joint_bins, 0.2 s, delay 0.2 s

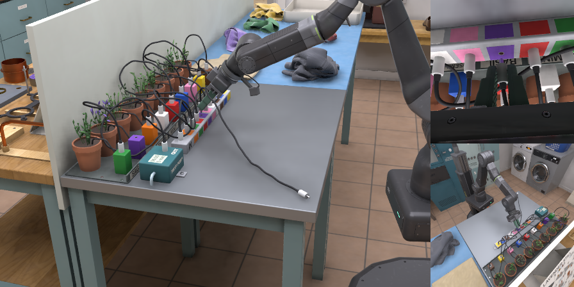R joints 7 37 78 -8 25 12, 717 -154 67, 62 -13 -77, 21 98 0, 12. Torso joints 281. Base. Camera 535 1300 640, 9 -90 -43, -100 -9 -3

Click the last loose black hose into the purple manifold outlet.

128 128 130 127 126 129 0 128 128 128 128
